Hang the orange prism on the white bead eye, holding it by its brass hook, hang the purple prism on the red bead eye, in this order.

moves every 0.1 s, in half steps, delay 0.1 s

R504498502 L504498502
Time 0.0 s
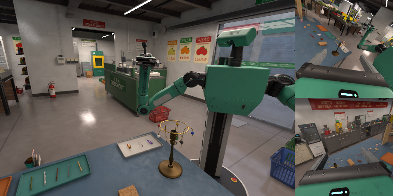C516 R500510433501509400400495499110e498596507 L622524344411525539533476591110e711581367

R504494502 L503496501
R503484501e500486500 L503486501e497486499
R503472501e502474499 L502472503e498474501
R504460502e502464499 L504460502e500462500
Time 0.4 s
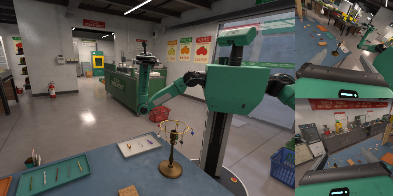C516 R500508433501510400400495499110e497595507 L621522344411526539533476591110e711580367

R504452502e497454502 L504452502e499454498
R504444502e492446502 L503444501e497450495
R502450503e496452500 L503450501e498454497
R501456502e500458500 L504456502e499458498
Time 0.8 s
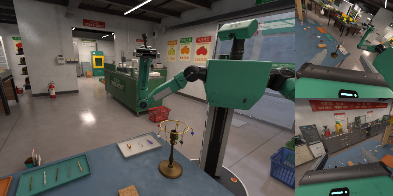C516 R500498433501510400400495499110e496585507 L622512344411526539533476591110e711571366

R503456501e500460500 L504458502e498460501
R504456502e500458500 L504458502e498458501
R504456502e500458500 L501458502e500458500
R504456502e500458500 L501456502e499458498
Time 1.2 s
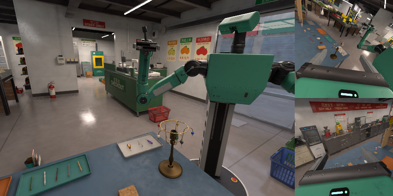C516 R500489433501510400400495499110e496575507 L622503344411526539533476591110e711562366

R504456502e500460500 L504456502e497460499
R503458501e502460499 L504458502e498460501
R503456501e500458500 L504458502e500458500
R504458502e500460500 L503458501e500458500
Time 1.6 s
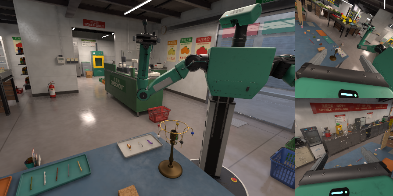C516 R500480433501510400400495499110e496567507 L621494344411526539533476591110e711553366

R504458502e500460500 L503458501e497460499
R504460502e503464501 L504462502e498462501
R502468503e509470499 L504470502e500468504
R504482502e509484499 L504482502e500478504
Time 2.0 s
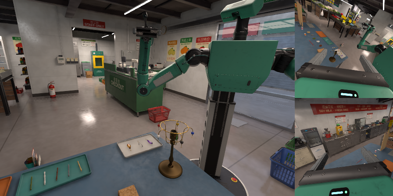C516 R500471433501510400400495499110e496558507 L621486344411526539533476591110e711544366

hold
R503496501 L503498501
hold
hold
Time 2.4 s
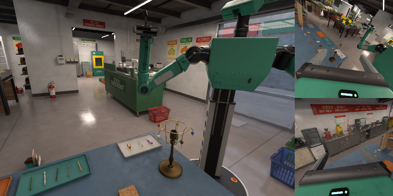C516 R500470433501510400400495499110e498556507 L622484344411526539533476591110e711542367

hold
R497516502507504500460
R487540501519510500460
R474576500536516497460
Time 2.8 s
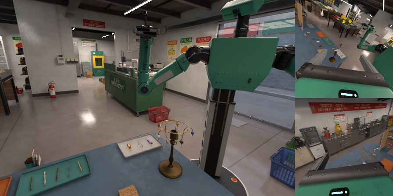C516 R499473433499514401400495500092e498556507 L622484344411526539533476591110e711541367

R462606500551522495460
R455624500558526490460
R454630498559528489480
R456632497557532486500
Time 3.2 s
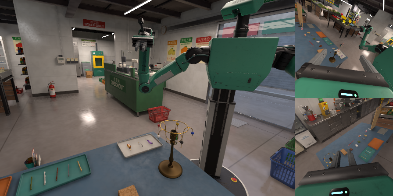C516 R490496432485548414401498516022e499555517 L622484344411526539533476591110e711541367

R459630495553536484500
R467626492546544483500
R475624490541552482500
R482622485531560481500
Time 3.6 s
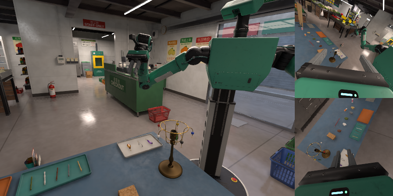C516 R481525430472578444410499543022e498550525 L621484344411526539533476591110e711541367

R487618482524566483500e469442507
R495612480517572485500e462432495
R501606478512574488500e461442470
R504594476505572492500e459442457
